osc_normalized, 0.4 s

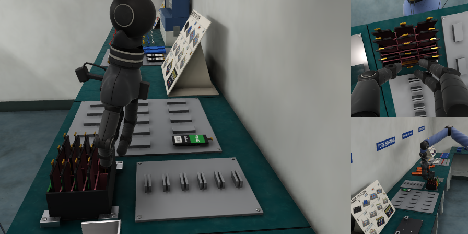R 578 -397 93, -20 6 -98, 41 91 -3, 35, tips 0 -30 177, 15 31 179, -15 23 177. Camera 535 -1006 416, 25 89 -39, 96 -27 0

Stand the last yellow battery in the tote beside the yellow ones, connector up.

[-0.002, -0.001, 0.000, 0.000, 0.000, 0.000, 0.46, 0.000, -0.056, 0.010, 0.000, 0.088, 0.013, 0.000, 0.025, -0.002]
